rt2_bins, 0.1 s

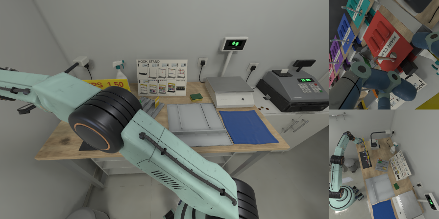R 622 331 288, 48 -25 -84, 74 -39 55, 66, tips 0 29 103, 41 23 146, -42 24 147. Base. Camera 40 168 678, 60 -37 -71, -52 -85 0

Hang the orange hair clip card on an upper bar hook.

0 126 128 131 128 128 128 135 128 128 128 128 128 128 128 128 128 128 128 128
